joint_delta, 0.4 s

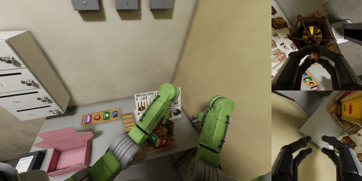R joints 29 -16 74 62 121 146 31, 461 -411 224, 12 -6 -99, 49 87 0, 26, tips 18 -21 147, 18 21 147, -18 20 146, -18 -21 146. L joints -42 19 57 42 104 165 132, 463 -147 269, 0 1 -100, -97 25 0, 0, tips 19 4 147, 18 -7 146, -18 -6 146, -18 5 145. Torso joints 837. Base. Camera 118 -1 841, 74 2 -67, 2 -100 0

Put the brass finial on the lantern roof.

R500498502500499501499500t500500500i500500500m500500500r500500500 L487616328561501498682500t500486493i500519490m500517491r500482491 B500500500
